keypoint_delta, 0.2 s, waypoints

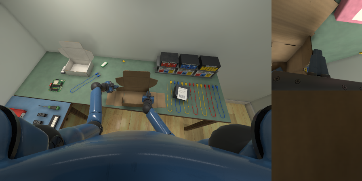R 114 830 416, 13 54 83, -99 0 16, 6. L -173 823 476, 53 73 43, -39 -24 89, 0. Base. Head 0 62. Camera 881, 0 88 47, 100 0 0

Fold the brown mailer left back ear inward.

R501505500493499502505499499 L522495471480518490491512485 B500500500
